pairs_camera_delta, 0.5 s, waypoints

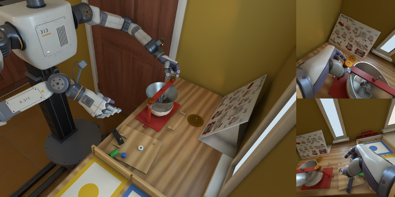R -133 30 784, 57 19 80, 59 58 -56, 25, tips 15 19 125, 15 74 125, 7 43 74, -10 40 66, -21 39 59. L 139 -120 1102, 5 98 -19, -99 2 -13, 12, tips 16 -27 124, 15 -63 124, 7 -44 68, -10 -40 60, -21 -39 54. Base. Camera 1686, 8 -72 -69

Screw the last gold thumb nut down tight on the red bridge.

R: position x=+0 y=+1 z=+0 rotation rx=+0.1 ry=+0.0 rz=+0.0 grip=-1 thumb thumb_x=+0 thumb_y=+0 thumb_z=+0 index index_x=+0 index_y=+0 index_z=+0 middle middle_x=+0 middle_y=+0 middle_z=+0 little little_x=+0 little_y=+0 little_z=+0 | L: position x=+1 y=+2 z=-2 rotation rx=-1.3 ry=+13.5 rz=+12.9 grip=-12 thumb thumb_x=+3 thumb_y=-40 thumb_z=-18 index index_x=+7 index_y=+35 index_z=-18 middle middle_x=+0 middle_y=-1 middle_z=-5 ring ring_x=-1 ring_y=-2 ring_z=-3 little little_x=+0 little_y=-1 little_z=-2 | base forward=+0 left=+0 turn_left=+0.0
